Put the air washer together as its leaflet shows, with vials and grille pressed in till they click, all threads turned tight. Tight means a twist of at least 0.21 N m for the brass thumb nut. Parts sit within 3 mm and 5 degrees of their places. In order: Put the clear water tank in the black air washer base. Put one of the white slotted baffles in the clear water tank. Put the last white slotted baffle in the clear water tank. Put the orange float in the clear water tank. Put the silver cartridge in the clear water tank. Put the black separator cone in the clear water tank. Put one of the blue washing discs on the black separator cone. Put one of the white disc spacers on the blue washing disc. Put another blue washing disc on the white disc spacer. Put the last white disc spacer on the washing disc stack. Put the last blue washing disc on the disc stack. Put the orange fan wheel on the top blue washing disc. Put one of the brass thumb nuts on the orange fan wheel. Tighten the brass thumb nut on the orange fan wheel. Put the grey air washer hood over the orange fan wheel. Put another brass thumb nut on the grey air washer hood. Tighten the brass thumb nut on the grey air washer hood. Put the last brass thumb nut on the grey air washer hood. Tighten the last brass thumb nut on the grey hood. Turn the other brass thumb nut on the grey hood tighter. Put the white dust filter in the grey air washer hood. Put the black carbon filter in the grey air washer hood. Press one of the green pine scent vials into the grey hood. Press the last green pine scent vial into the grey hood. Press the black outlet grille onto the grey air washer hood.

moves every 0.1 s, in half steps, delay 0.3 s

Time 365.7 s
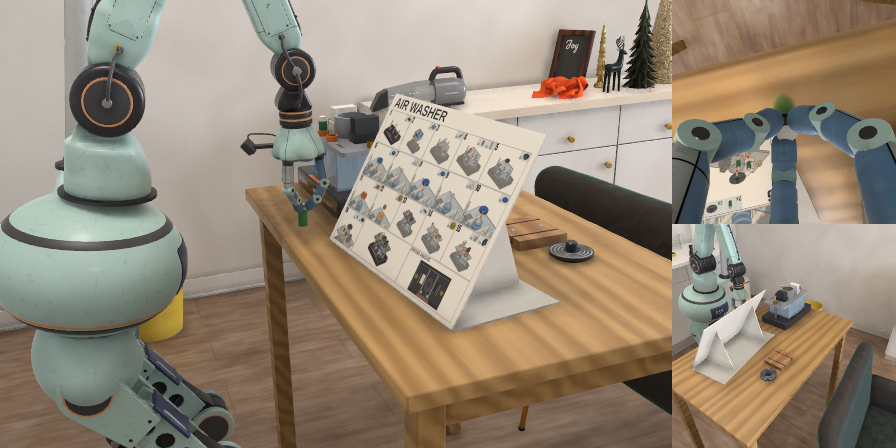C519 R481600576500600500544500590007t500491646i511505646m488507646e444459569

R500486500
R501470502500502500500
R502444509500504500500
R505422521500504500500i475489482
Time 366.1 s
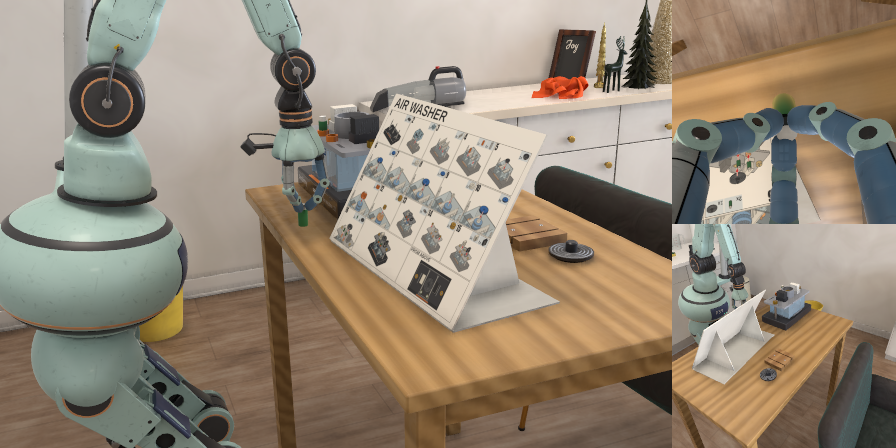C519 R481600576500600500544500590007t500491646i511505646m488507646e444459569

R511410539500506500500
R516412558500506500500
R522428576498506501500
R525444588500506503500
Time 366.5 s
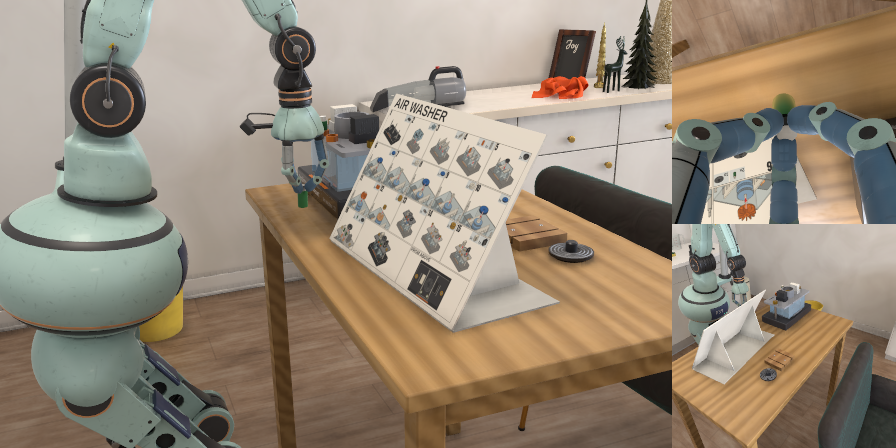C519 R482589578500600500546500589007t500491646i510506646m488507646e433454567

R528458599501506502500
R529468603501506502500
R530474607501506502500
R530478605
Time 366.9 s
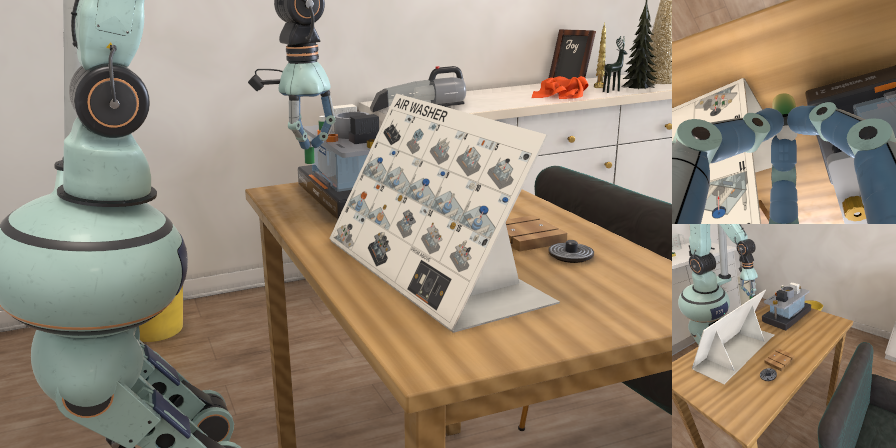C519 R486572594500600499550501587007t500491646i510506646m488507646e426452567

R528482599502504499500
R525486588502504499500
R516502558
R509516528503502500500
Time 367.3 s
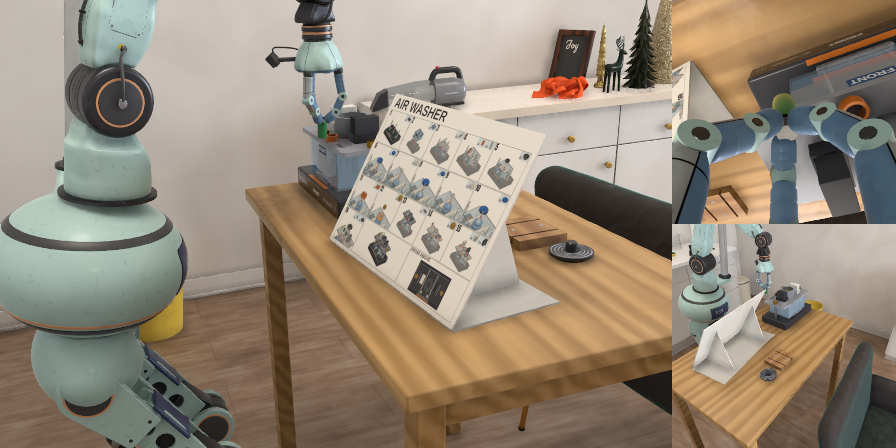C519 R493566619499600499554501584007t500491646i510506646m488507646e436457577

R503514510i474490482m525487482
hold
hold
hold
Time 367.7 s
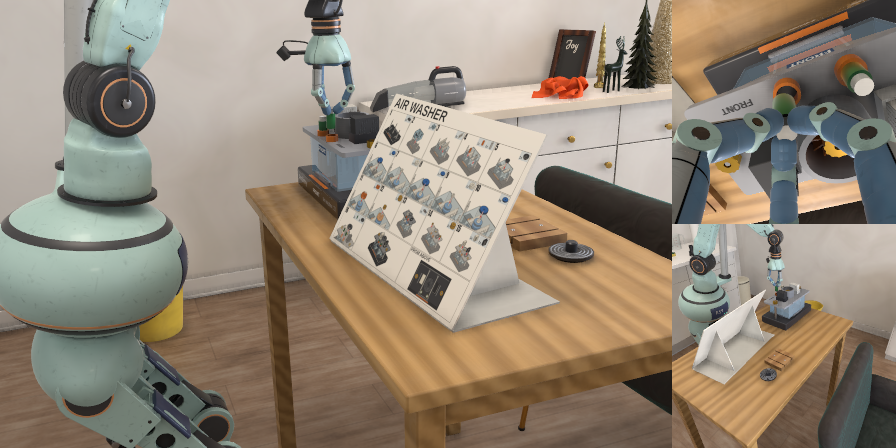C519 R496566630499600499555501583007t500491646i510506646m488507646e439459581

hold
R500500497502500499500
R499504496506500498500
R496506495509500498500
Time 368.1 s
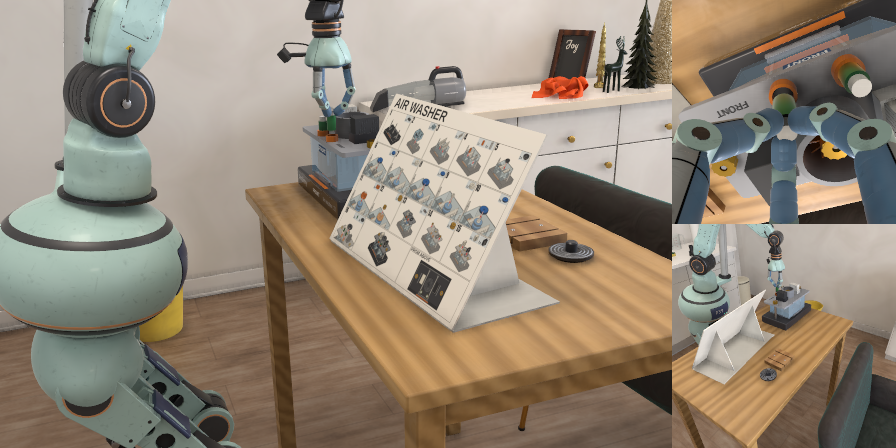C519 R496567630499600500555501583007t500491646i510506646m488507646e440459581

R496506495510500497500
R499506496508500497500
R500508497
R500510500
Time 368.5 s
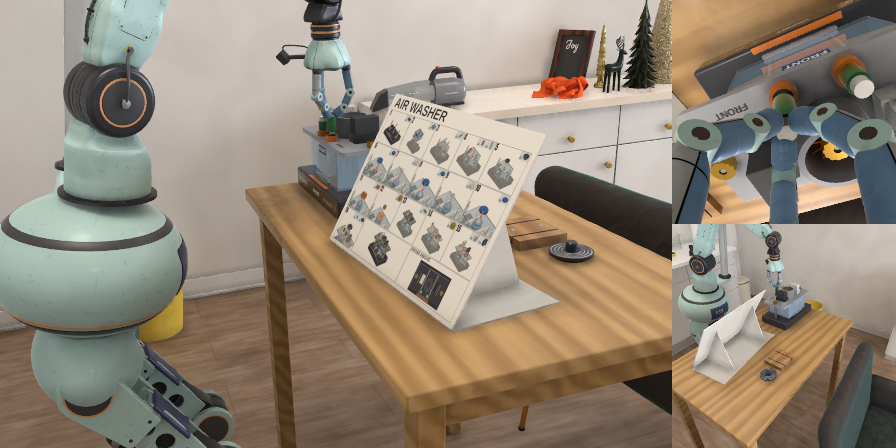C519 R496568629501600505555495583007t500491646i510506646m488507646e438458579

R501512502
R500512500
R500510500
R500510500
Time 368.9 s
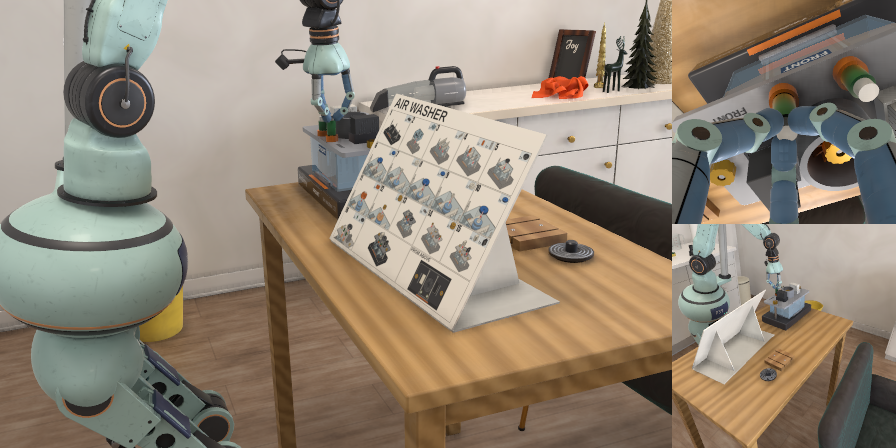C519 R496569629502600507555493583007t500491646i510506646m488507646e438458579

R500512500
R500508500
R500500500t499517490
hold
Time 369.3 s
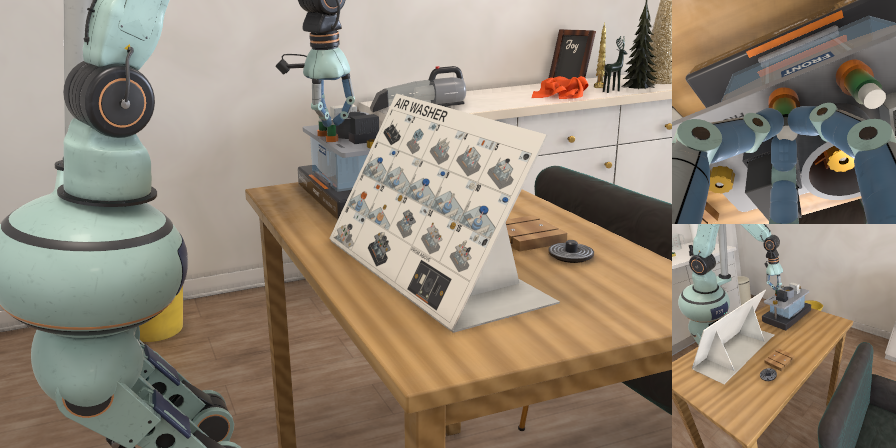C519 R496572629502600507555493583007t500491645i510506646m488507646e440459580

hold
hold
hold
hold
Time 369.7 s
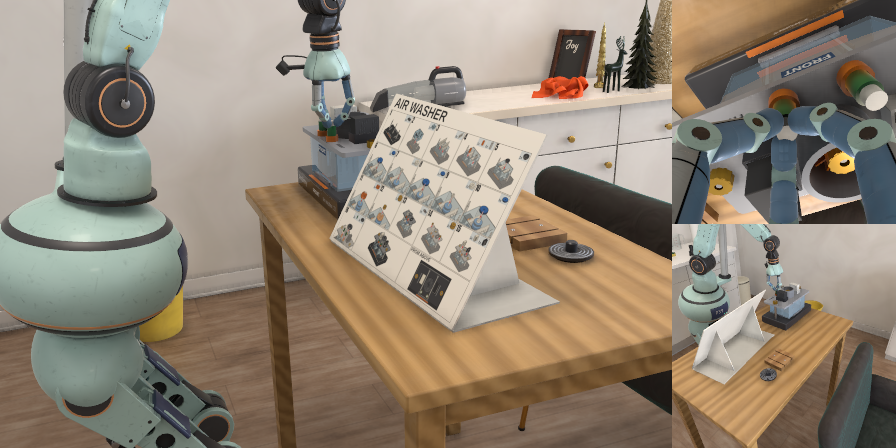C519 R496572629502600507555493583007t500491645i510506646m488507646e439459580

R500502500
R500508500
R500514500
R499520498
R499524498
Rt500518489i477486483m524486483
hold
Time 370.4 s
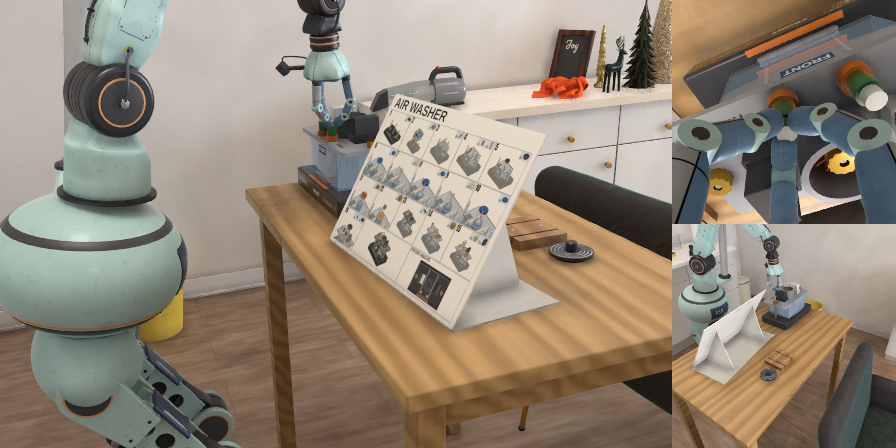C519 R496573629502600507555493583007t500491645i510506645m488507645e440459580

R500516500
R499508498
R499502498
R499496498
hold
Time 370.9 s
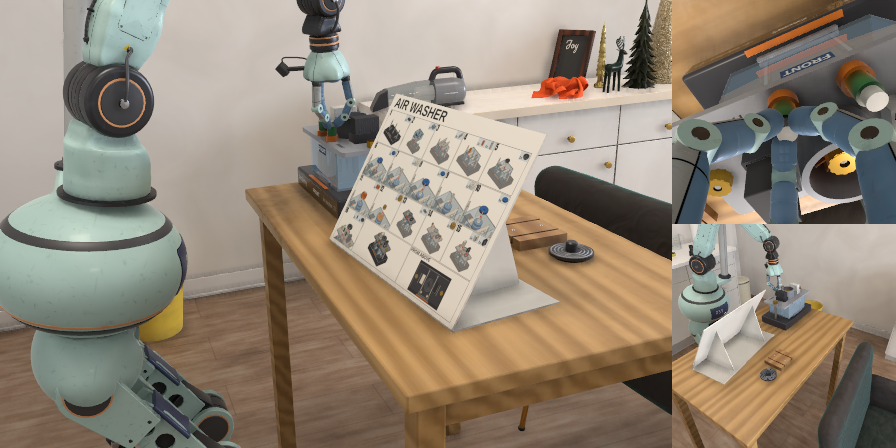C519 R496573629503600507555492583007t500491645i510506645m488507645e440459580

hold
Rt500514492i481489488m519489488
Rt500505498i493496497m507496497
Rt500499500i501500500m499500500
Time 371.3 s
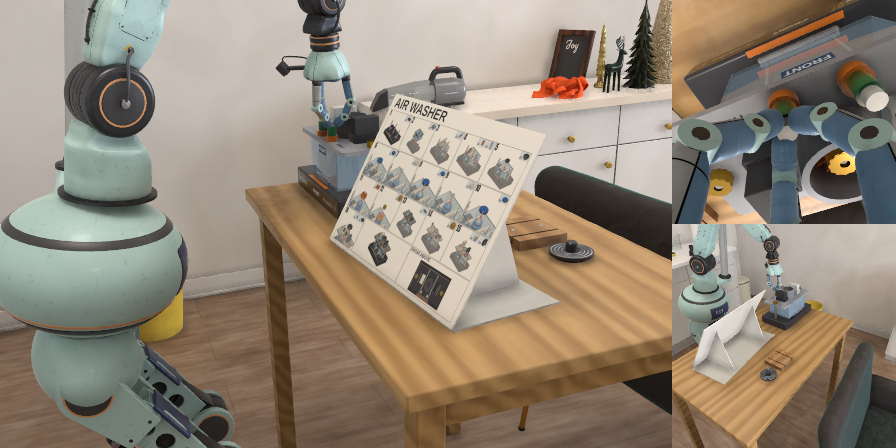C519 R496572629502600507555493583007t500491645i511506645m488507645e439459580

Rt500497500i502501500m497501500
R500498500t500496499i503502499m496502499
hold
Rm499501500
Rt500496500
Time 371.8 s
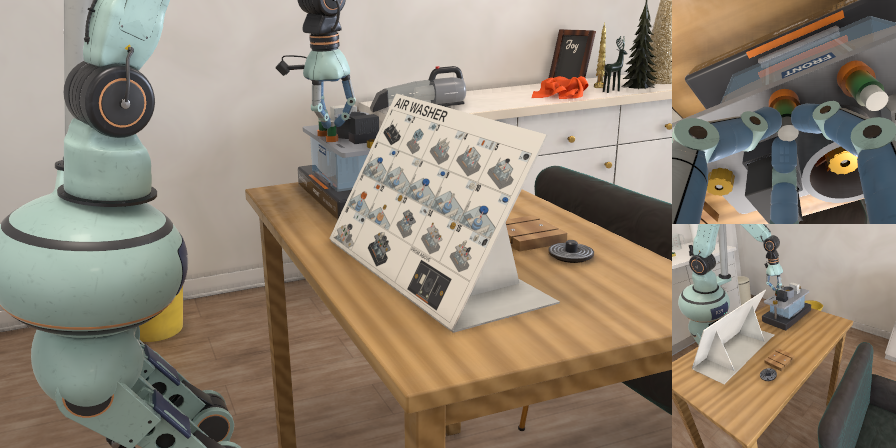C519 R496572629502600507555493583012t500489646i513507646m486508646e439459580

Rt500497501m501500501
Rt500497501i501500501
R500498500t500498501m500500501
R500490500t500498501i501501501
R500476500i501501500
R500458500
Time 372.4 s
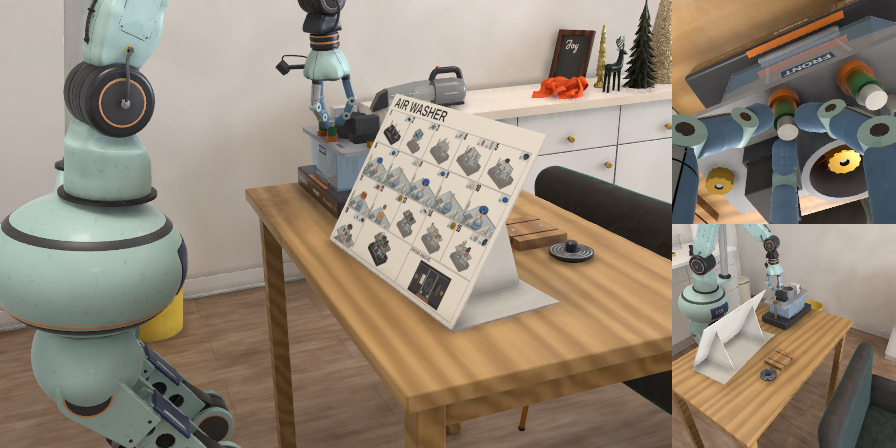C519 R496572629502600507555493583019t500483646i515509646m484509646e439459580

R499444498i501500500
R499452498
R500470500
R501486502
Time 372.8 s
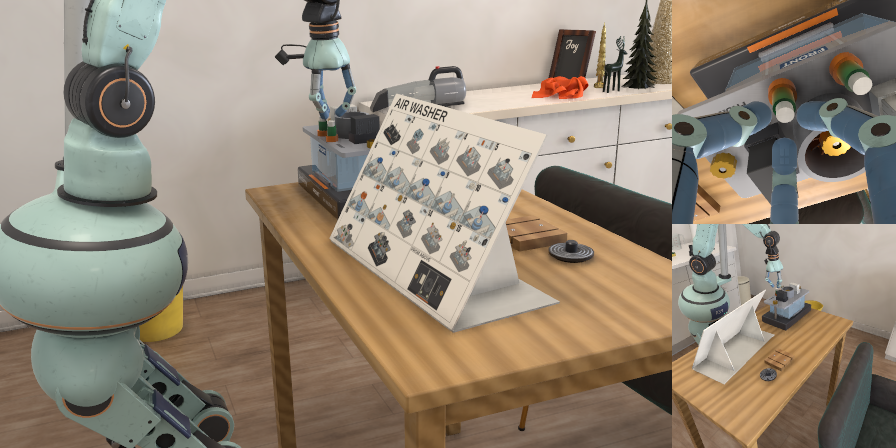C519 R496565629502600507555493583021t500482647i516510646m484510647e437458578

hold
R500500500
hold
B501500500
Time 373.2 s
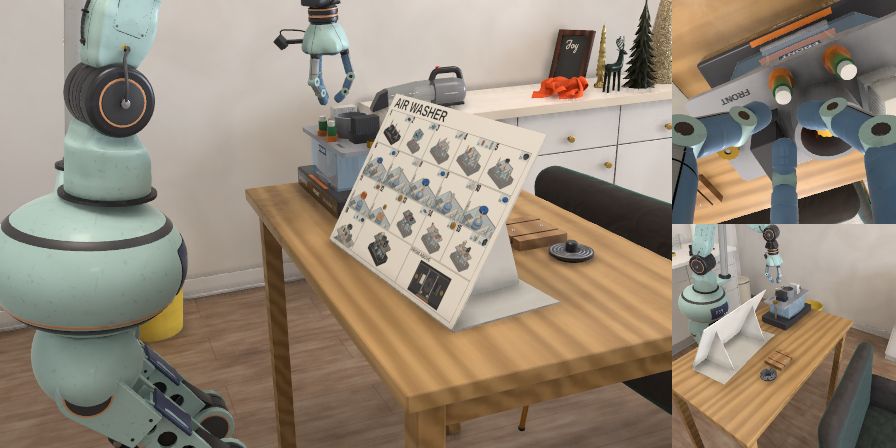C519 R496559629502600507555493583021t500482647i516509646m484510647e435456576

B509497500
B523492499
B537488499
B544486499
B540487499
B529491499
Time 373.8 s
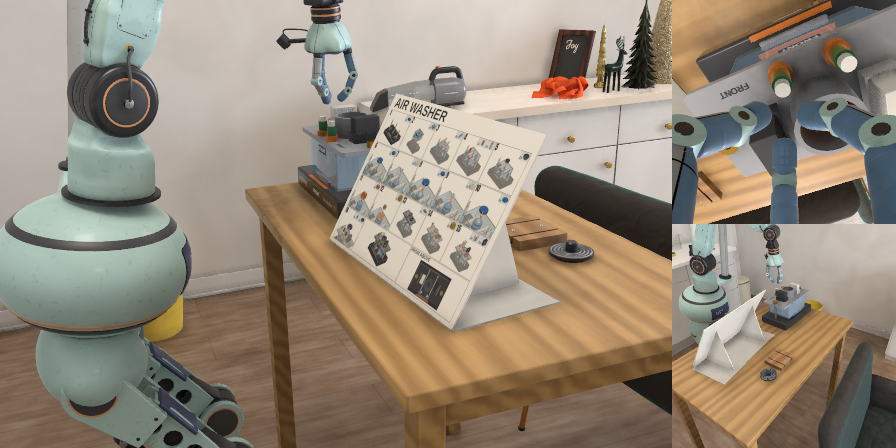C519 R499559629502600507555493583021t500482647i516509646m484510647e439456576

B512496500
hold
hold
hold
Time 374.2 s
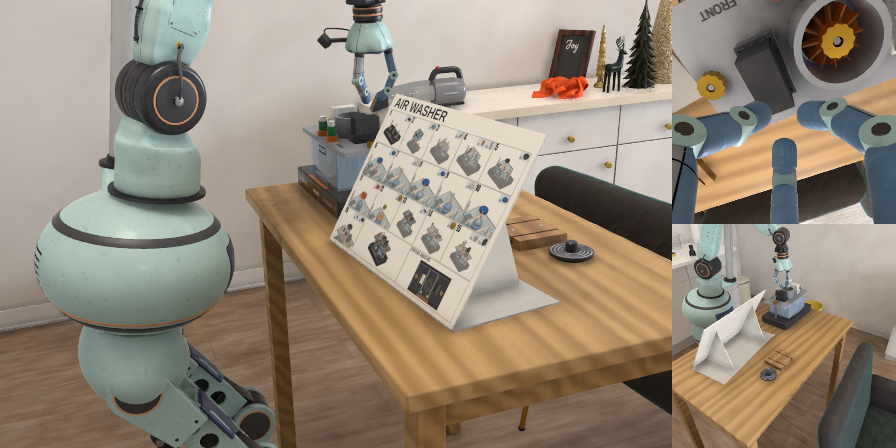C519 R519560628501600507556494583021t500482647i516509646m484510647e457456576

hold
hold
hold
hold
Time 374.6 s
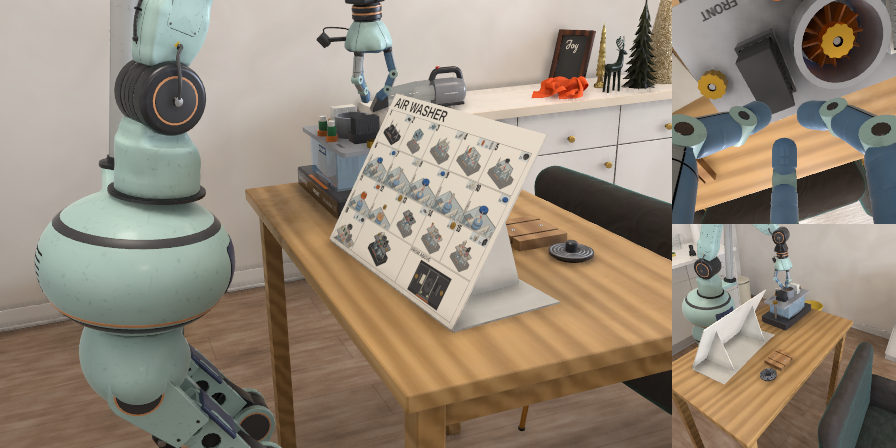C519 R518559628502600507556493583021t500482647i516509646m484510647e457456576

hold
hold
R505490496t500494500i505503500m495503500
R514484492
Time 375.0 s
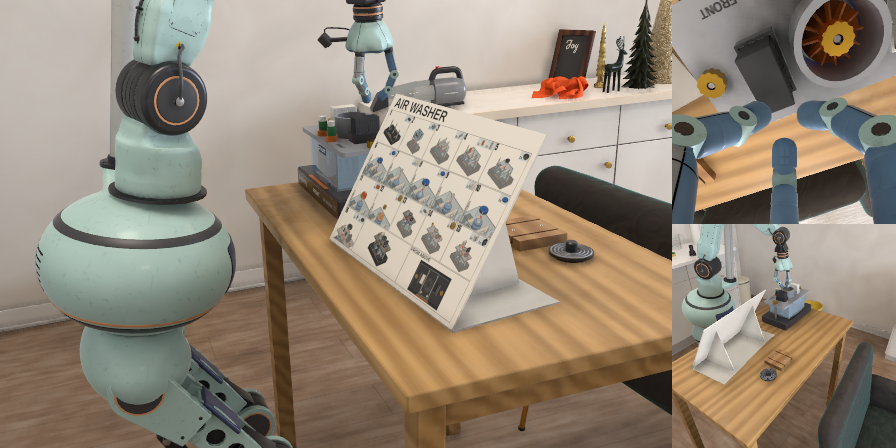C519 R518559628502600507556493583021t500482647i516509646m484510647e457456576

R537496480
R561516468m498501500
R577530456
R581536445497500500500
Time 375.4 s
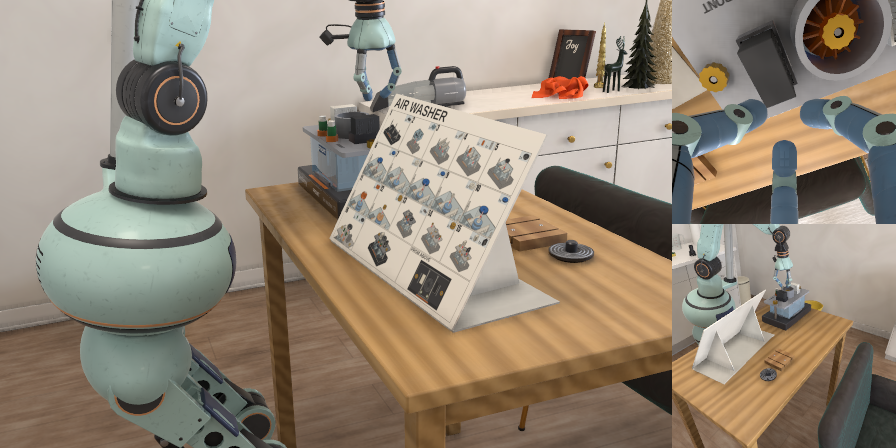C519 R520557628502600507556493583029t500477647i519511646m481511647e457456576

R578536440
R577536436497500500500
R576536434
R573538431497500500500
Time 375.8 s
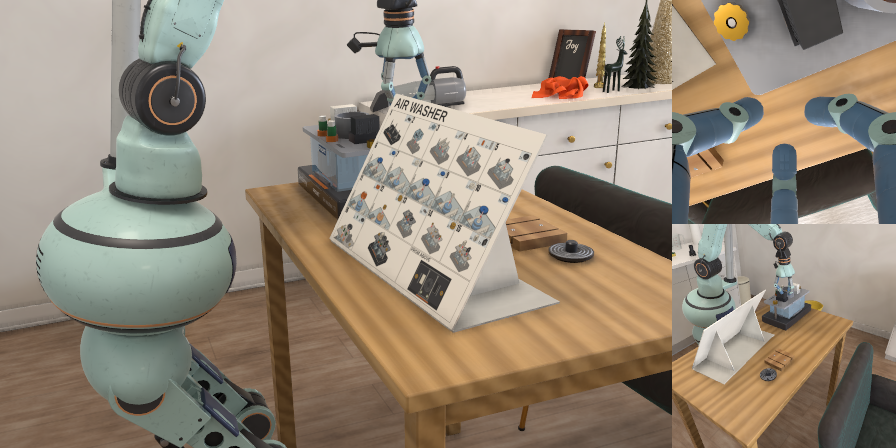C519 R535563618501600506556494583033t500476647i521512646m479512647e466460577

R571538428
R568536427496500498500
R567536426
R566538424497500500500
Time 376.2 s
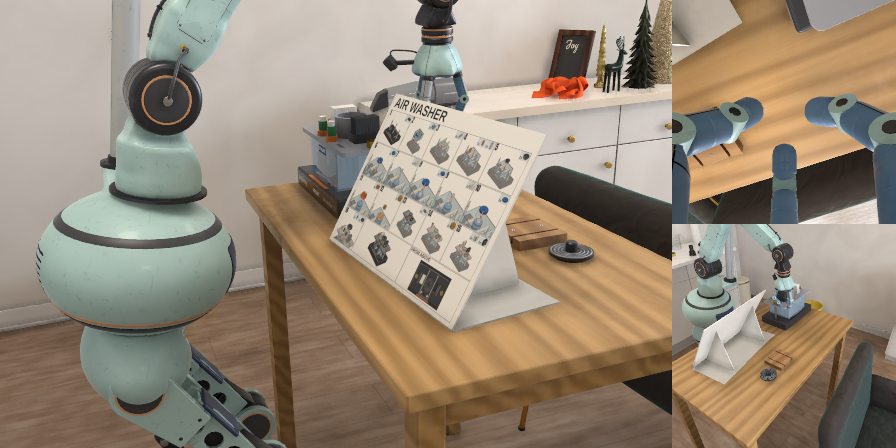C519 R551571604500600505556496583033t500476647i521512646m479512647e478467576

R563536424497500500500
R563536424
R561536425497500500500
R560536423
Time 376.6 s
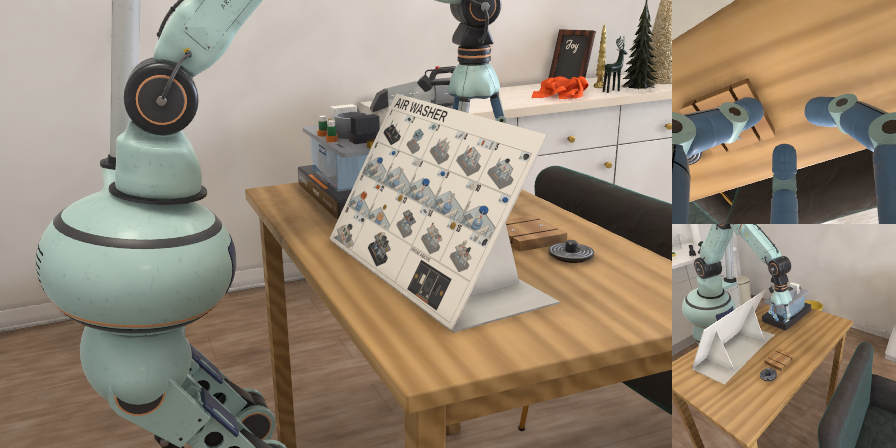C519 R565579588500600503556497583033t500476647i521512646m479512647e489475572

R562536422497500500500
R562536422496500498500
R562538422
R560536423
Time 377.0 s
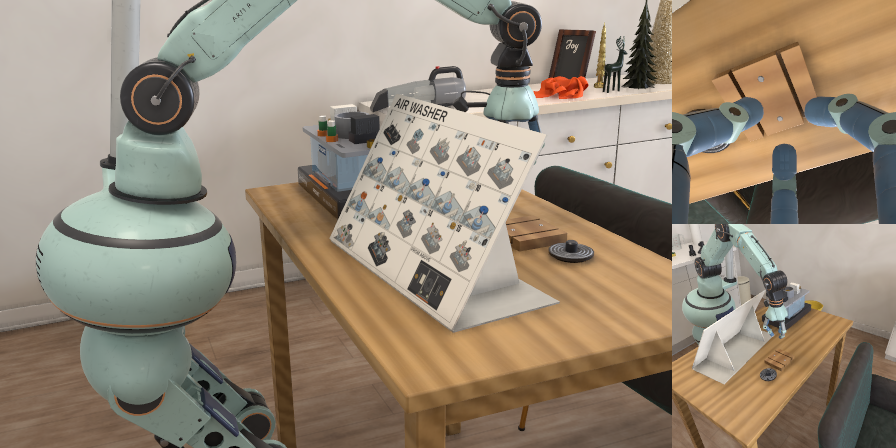C519 R578586570499600502555499583033t500476647i521512646m479512647e500486566

R556536428
R548536440
R530534463
R514528482
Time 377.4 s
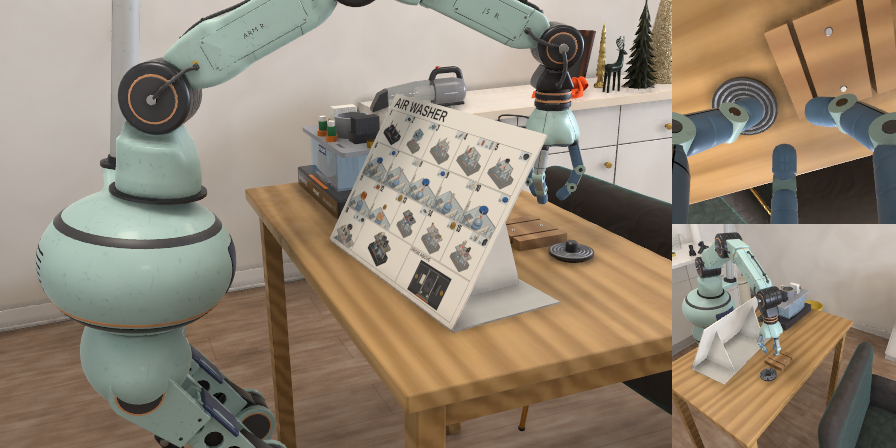C519 R591594553499600501555500583033t500476647i521512646m479512647e510501558

R505514496
hold
hold
hold
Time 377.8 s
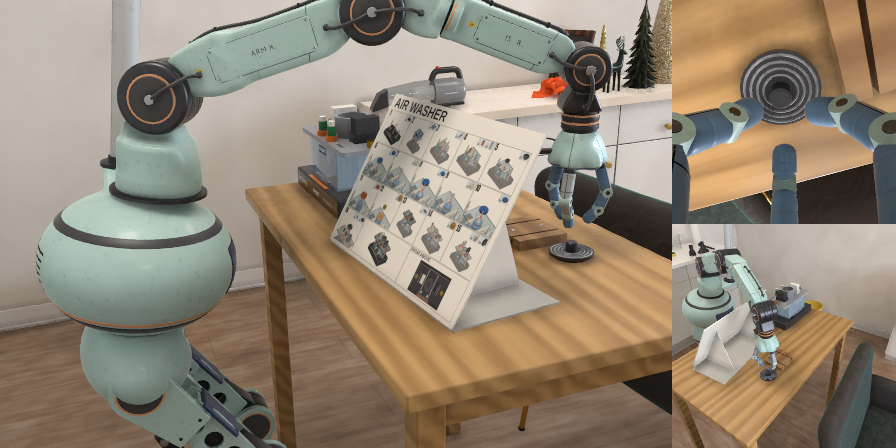C519 R598601544500600501555500583033t500476647i521512646m479512647e515514553

R499512498
R499526498498502501500
R499536498
R499540498500500500500
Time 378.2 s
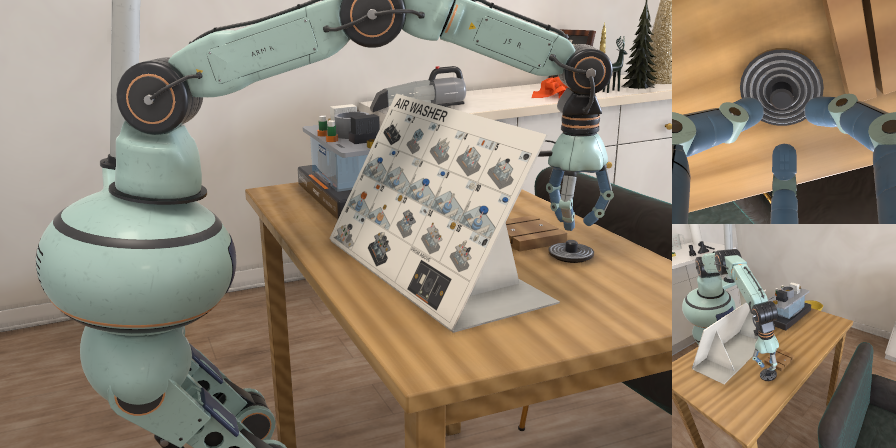C519 R599602544500600500555500583033t500476647i521512646m479512647e516514553

R499534498
R500528500
R500516500
hold
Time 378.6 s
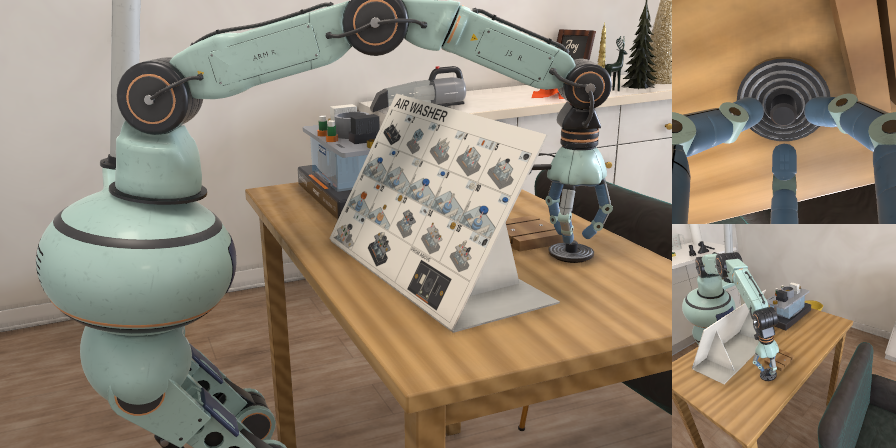C519 R598609544500600500556500583033t500476647i521512646m479512647e517518553

hold
hold
Rt500505500i496498500m504497500
hold
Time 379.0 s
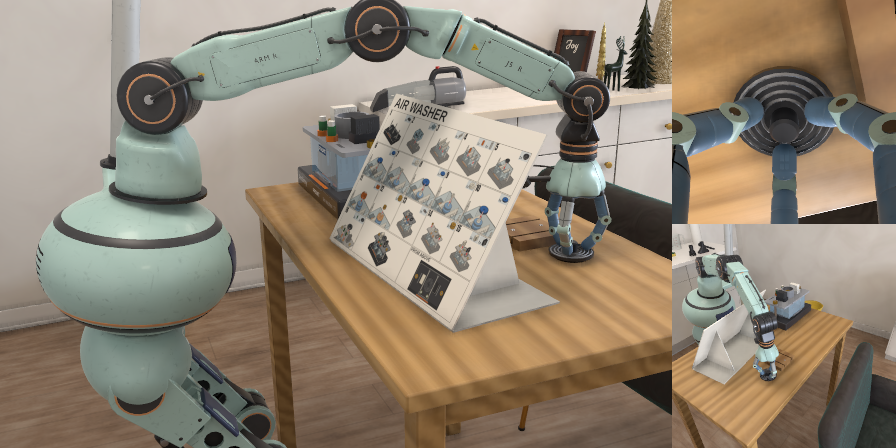C519 R598613544500600500556500583033t500476647i521512646m479512647e517520553

Rt500505500i496498500m504497500
Rt500505500i496498500m505497500
Rt500505500i496498500m505497500
Rt500505500i496498500m505497500
Ri496498500m503499500
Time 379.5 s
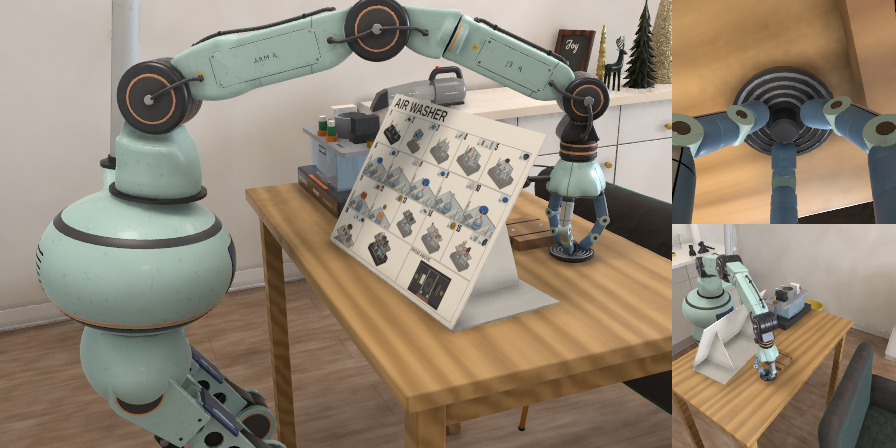C519 R598613544500600500556500583024t500480647i518510646m483510647e517520553

Rt500503498i496498498m505497497
Rt500509495i489494494m512493493
Rt500513493i484490490m518490489
R500494500t500511495i487492493m514492492
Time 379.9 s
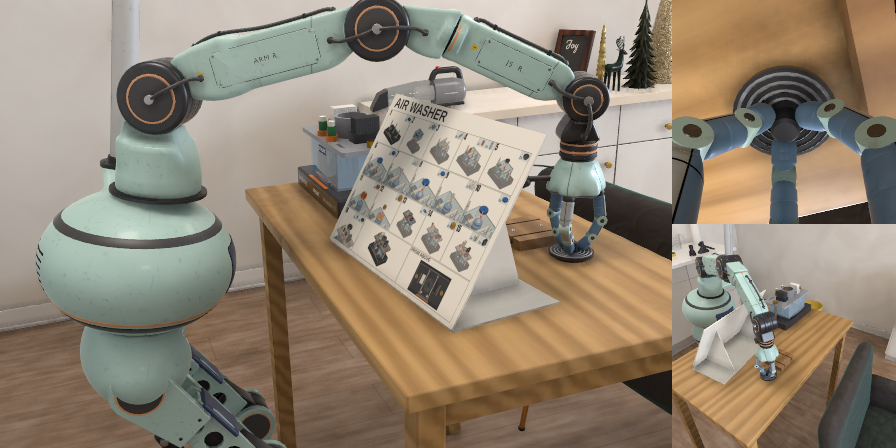C519 R598613544500600500556500583017t500484647i515509647m486508648e517520553

R500482500t500510495
R498460501
R496436505
R485422516
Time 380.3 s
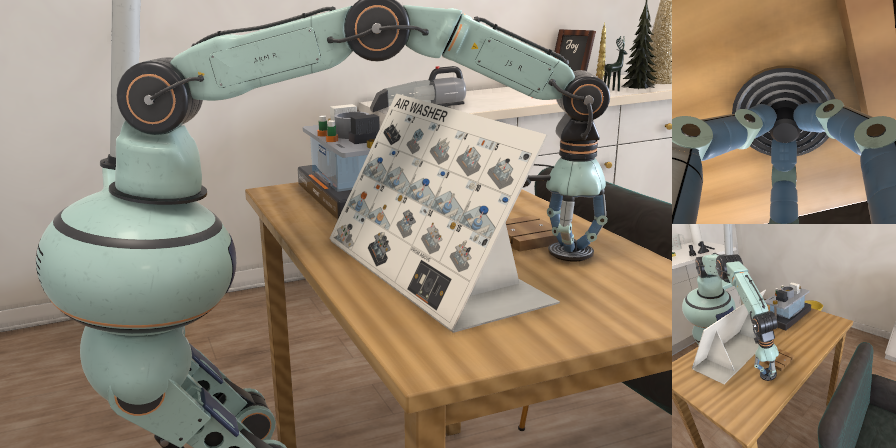C519 R598612544500600500556500583014t500485646i514508646m487507646e517519553

R468418534
R451424551t500511495i487492492m514492492
R442436560t500512494i485491491m516491491
R437448566t500514493i483490490m517490489
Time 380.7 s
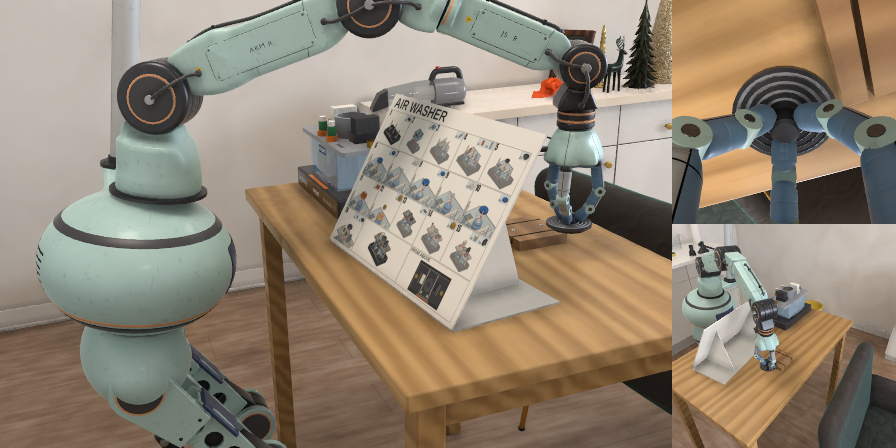C519 R595596548500600500556500583014t500485646i514508646m487507646e512505555

R434458569i482490489m518489488
R432462573
R430462574m518489489
R430464574
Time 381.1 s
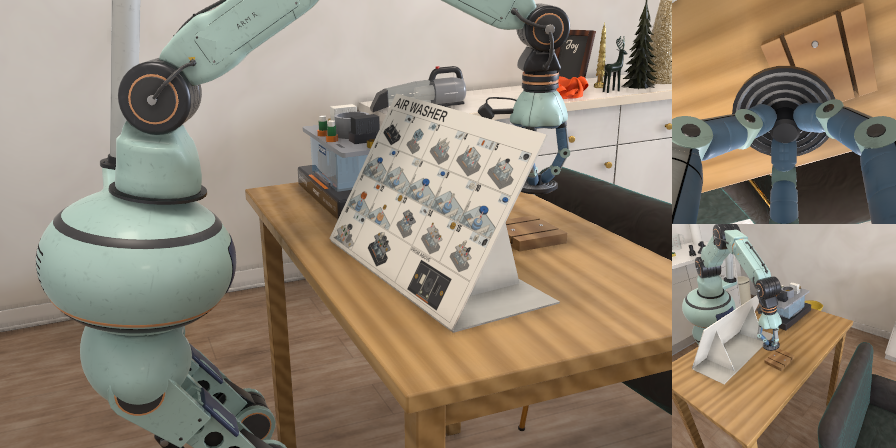C519 R584585560501600500556500583014t500486646i514508646m487507646e504491561

R432466573
R432466573
R432466573
R432464573
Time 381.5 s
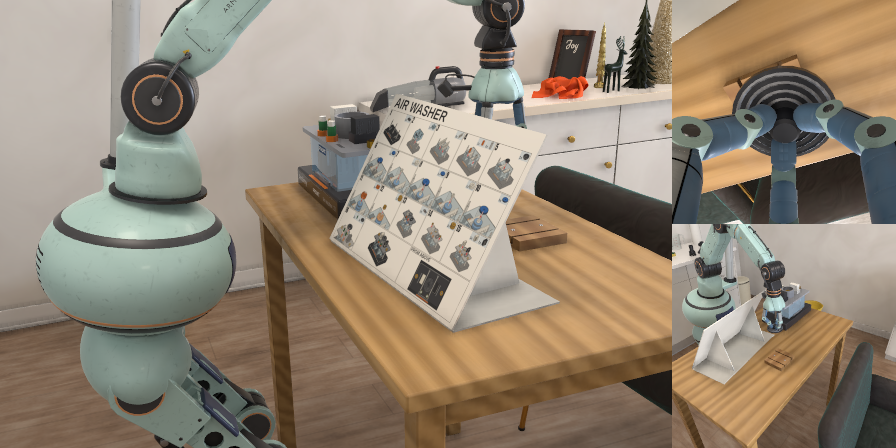C519 R569577576501600500556500583014t500485646i514508646m487507646e492477568

R432464573
R430466574
R430466574
R432464573500500503500
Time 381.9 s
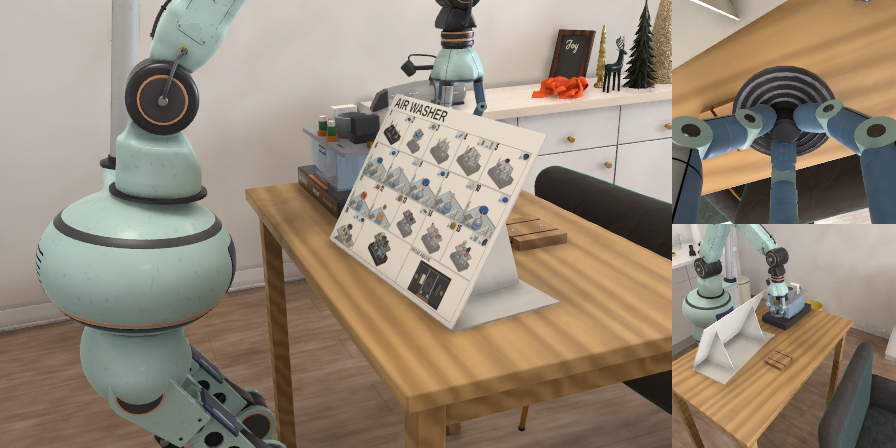C519 R552568593501600499556500583014t500485646i514508646m487507646e477466573

R432466573
R430466574
R430464574
R432466573
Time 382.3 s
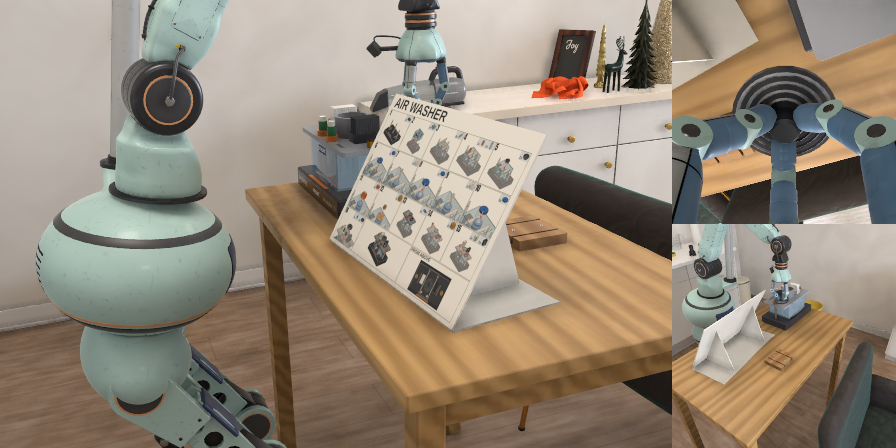C519 R537561609500600499556501583014t500485646i514508646m487507646e467460576

R432470573
R433480574
R432494576
R437516569
